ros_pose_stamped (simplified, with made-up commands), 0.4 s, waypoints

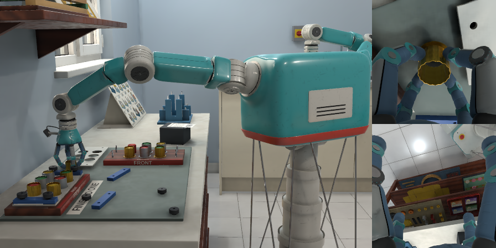R 281 -266 257, 0 0 -100, 0 100 0, 126, tips 0 -73 123, 72 0 123, 0 72 123, -72 0 123. L 267 789 39, 1 0 -100, 100 1 1, 33, tips 0 23 122, 23 0 122, 0 -23 122, -23 0 122. Base. Camera -1173 1026 457, 89 -42 -20, -43 -90 -2
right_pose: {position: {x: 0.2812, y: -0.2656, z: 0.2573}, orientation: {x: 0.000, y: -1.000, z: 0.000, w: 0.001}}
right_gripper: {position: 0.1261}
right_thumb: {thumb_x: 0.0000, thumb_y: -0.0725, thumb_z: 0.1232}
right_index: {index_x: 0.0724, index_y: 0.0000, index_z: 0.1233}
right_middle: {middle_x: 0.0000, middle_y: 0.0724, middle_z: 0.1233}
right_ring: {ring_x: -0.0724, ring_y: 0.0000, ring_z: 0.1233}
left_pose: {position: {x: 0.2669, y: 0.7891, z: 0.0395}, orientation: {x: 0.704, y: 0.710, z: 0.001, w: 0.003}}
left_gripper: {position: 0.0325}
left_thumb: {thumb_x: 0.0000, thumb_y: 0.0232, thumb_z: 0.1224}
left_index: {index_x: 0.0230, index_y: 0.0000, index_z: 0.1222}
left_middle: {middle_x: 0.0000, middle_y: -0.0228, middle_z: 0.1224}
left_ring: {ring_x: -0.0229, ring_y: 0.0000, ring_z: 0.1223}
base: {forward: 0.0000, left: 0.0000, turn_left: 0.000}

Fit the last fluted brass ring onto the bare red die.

right_pose: {position: {x: 0.2811, y: -0.2657, z: 0.2573}, orientation: {x: 0.000, y: -1.000, z: 0.000, w: 0.000}}
left_pose: {position: {x: 0.2760, y: 0.7602, z: 0.0953}, orientation: {x: 0.704, y: 0.711, z: 0.001, w: 0.003}}
left_gripper: {position: 0.0176}
left_thumb: {thumb_x: 0.0000, thumb_y: 0.0154, thumb_z: 0.1195}
left_index: {index_x: 0.0115, index_y: 0.0000, index_z: 0.1182}
left_middle: {middle_x: 0.0000, middle_y: -0.0113, middle_z: 0.1180}
left_ring: {ring_x: -0.0114, ring_y: 0.0000, ring_z: 0.1176}
